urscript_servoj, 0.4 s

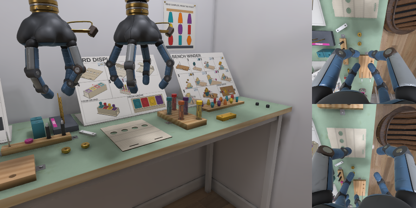R joints 18 70 -104 104 66 -83 -44, 531 76 195, 0 0 -100, -70 71 0, 107, tips 0 -63 179, 63 0 178, 0 63 178, -62 0 178. L joints 59 78 -112 110 70 -74 101, 592 288 194, 0 -1 -100, -71 -71 1, 43, tips 0 31 178, 31 0 179, 0 -31 179, -31 0 179. Torso joints 537. Base. Camera 25 361 283, 80 -54 -25, -56 -83 -2
servoj([0.3161, 1.2169, -1.8132, 1.8227, 1.1566, -1.4408, -0.7679]) # right
rq_move(116) # right
set_thumb([0.000, -0.063, 0.179]) # right
set_index([0.063, 0.000, 0.178]) # right
set_middle([0.000, 0.063, 0.178]) # right
set_ring([-0.062, 0.000, 0.178]) # right
servoj([1.0310, 1.3628, -1.9595, 1.9264, 1.2287, -1.2834, 1.7692]) # left
rq_move(199) # left
set_thumb([0.000, 0.031, 0.178]) # left
set_index([0.031, 0.000, 0.179]) # left
set_middle([0.000, -0.031, 0.179]) # left
set_ring([-0.031, 0.000, 0.179]) # left
set_torso([0.537])
set_base([0.000, 0.000, 0.0000])

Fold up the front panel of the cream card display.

servoj([0.3168, 1.2177, -1.8139, 1.8305, 1.1540, -1.4430, -0.7611]) # right
rq_move(115) # right
set_thumb([0.000, -0.063, 0.178]) # right
set_index([0.064, 0.000, 0.178]) # right
set_middle([0.000, 0.064, 0.178]) # right
set_ring([-0.063, 0.000, 0.178]) # right
servoj([1.0352, 1.3643, -1.9602, 1.9351, 1.2258, -1.2839, 1.7739]) # left
rq_move(198) # left
set_thumb([0.000, 0.032, 0.179]) # left
set_index([0.032, 0.000, 0.179]) # left
set_middle([0.000, -0.032, 0.179]) # left
set_ring([-0.032, 0.000, 0.179]) # left
set_base([0.044, -0.001, -0.0292])
